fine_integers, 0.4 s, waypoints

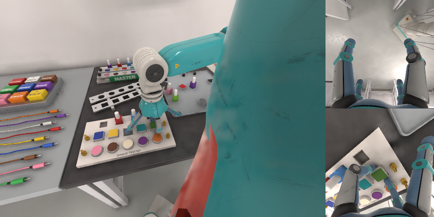R 278 -293 25, -1 0 -100, -79 61 1, 31, tips 0 -22 122, 97 0 108, 0 23 122, -93 0 111. L 349 442 527, 0 0 -100, 0 -100 0, 126, tips 0 73 123, 73 0 123, 0 -73 123, -73 0 123. Base. Head -60 45. Camera 117 -70 376, 35 -61 -71, -87 -50 0
27780,-29276,2511,13868,-28129,-51,3139,0,-2211,12175,9700,0,10785,0,2269,12196,-9282,0,11145,34928,44204,52653,31413,5,-17,12610,0,7272,12312,7279,0,12309,0,-7280,12308,-7279,0,12309,0,0,0,-10469,7839

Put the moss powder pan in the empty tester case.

27810,-29346,3602,13872,-28125,-52,3293,0,-2322,12275,9850,0,10737,0,2306,12227,-9391,0,11038,34937,44197,52656,31413,3,-19,12610,0,7273,12311,7281,0,12308,0,-7280,12308,-7279,0,12308,2,-8,2,-10466,7839
